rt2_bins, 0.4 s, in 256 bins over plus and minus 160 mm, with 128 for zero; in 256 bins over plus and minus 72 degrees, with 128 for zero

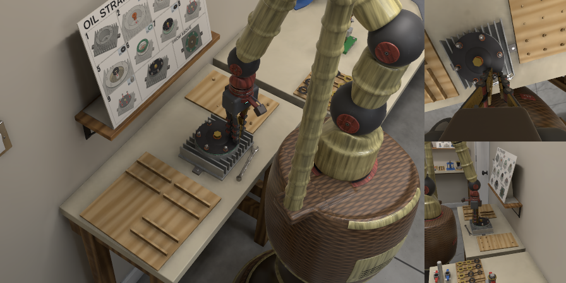R 299 154 82, 0 0 -100, 22 -98 0, 13. Camera -602 755 1329, 56 -32 -77, -47 -88 3

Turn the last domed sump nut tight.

0 127 128 128 128 128 128 255
